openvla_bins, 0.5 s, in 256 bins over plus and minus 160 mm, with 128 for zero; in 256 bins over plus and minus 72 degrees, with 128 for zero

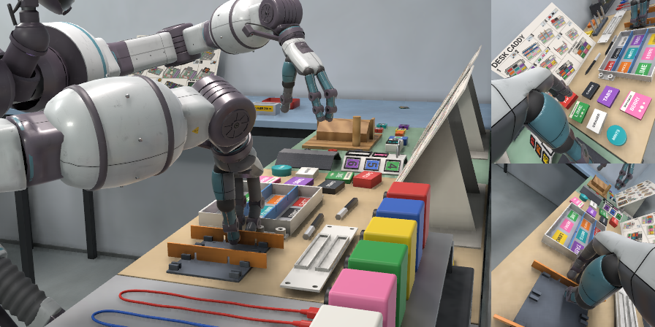R -13 112 1148, 2 97 23, 35 -22 91, 16, tips 21 40 153, 30 76 155, 6 76 155. L 137 -127 1599, 2 97 24, -57 -19 80, 119, tips 21 14 152, 30 -130 154, 6 -130 154. Base. Camera 406, -2 -97 -23

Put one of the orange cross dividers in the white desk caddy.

128 128 128 128 128 128 0 128 134 128 128 120 128 128 120 128 128 128 128 128 128 128 255 128 128 128 128 128 128 128 128 128 128 128 128
